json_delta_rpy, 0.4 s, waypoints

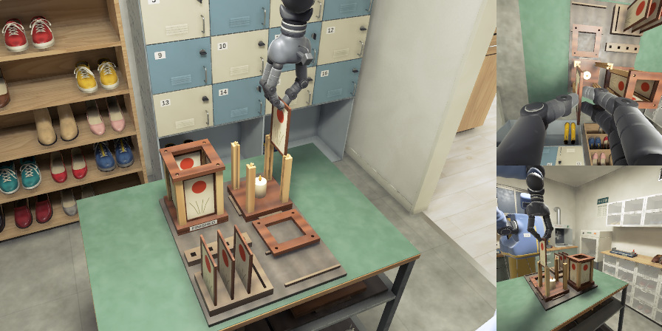R 825 -269 346, 2 7 -100, 18 98 7, 0, tips 0 -11 176, 15 12 177, -15 12 178. Base. Camera 67 369 880, 65 -46 -61, -56 -83 2

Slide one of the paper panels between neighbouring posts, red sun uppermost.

{"arm": {"position": {"x": -0.1, "y": -0.9, "z": -39.6}, "rotation": {"roll": 0.0, "pitch": -0.3, "yaw": 0.0}, "thumb": {"thumb_x": 0.0, "thumb_y": 9.1, "thumb_z": -4.1}, "index": {"index_x": 0.0, "index_y": -7.0, "index_z": -2.7}, "middle": {"middle_x": 0.0, "middle_y": -8.0, "middle_z": -4.0}}}
